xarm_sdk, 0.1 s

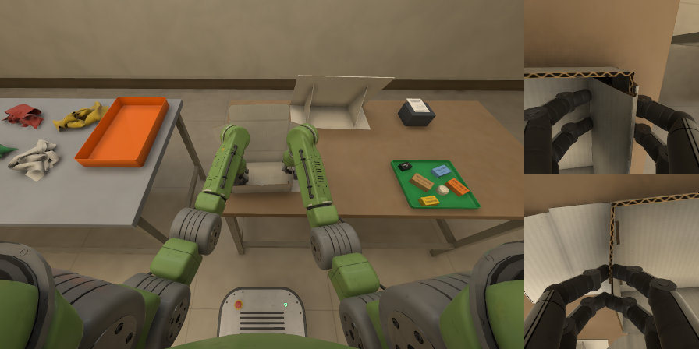R 603 -126 67, 28 -2 -96, 4 100 -1, 0, tips 18 -7 146, 18 5 145, -18 -1 141, -18 -9 146. L 564 121 30, 0 14 -99, -3 99 14, 31, tips 18 17 145, 18 -30 146, -18 -29 145, -18 17 144. Base. Head 0 55. Camera 99 -1 737, 57 0 -82, 0 -100 0
right.set_servo_cartesian([603.1, -125.8, 66.8, -179.6, 16.5, 178.1])
right.set_gripper_position(0)
right.move_thumb(17.9, -6.6, 145.9)
right.move_index(18.4, 5.2, 145.5)
right.move_middle(-18.4, -0.8, 140.5)
right.move_ring(-18.4, -8.5, 146.0)
left.set_servo_cartesian([564.3, 121.5, 30.4, 172.0, 0.3, -178.6])
left.set_gripper_position(207)
left.move_thumb(18.4, 17.0, 144.8)
left.move_index(18.4, -29.8, 145.6)
left.move_middle(-18.4, -29.1, 145.3)
left.move_ring(-18.4, 17.3, 144.4)
base.move(0.0, 0.0, 0.0)
head.move(0.0, 55.1)

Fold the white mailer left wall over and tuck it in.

right.set_servo_cartesian([601.9, -125.8, 50.0, -179.4, 15.2, 178.5])
right.move_thumb(19.1, 24.2, 125.0)
right.move_index(18.4, -36.9, 112.4)
right.move_middle(-18.4, -32.5, 117.3)
right.move_ring(-18.4, 33.7, 113.8)
left.set_servo_cartesian([565.5, 123.2, 27.5, 171.9, 0.1, -178.6])
left.set_gripper_position(106)
left.move_thumb(18.4, 16.5, 144.7)
left.move_index(18.4, -25.3, 145.1)
left.move_middle(-18.4, -25.7, 144.8)
left.move_ring(-18.4, 16.1, 143.8)
base.move(-0.1, 0.0, 0.0)
head.move(0.1, 55.1)
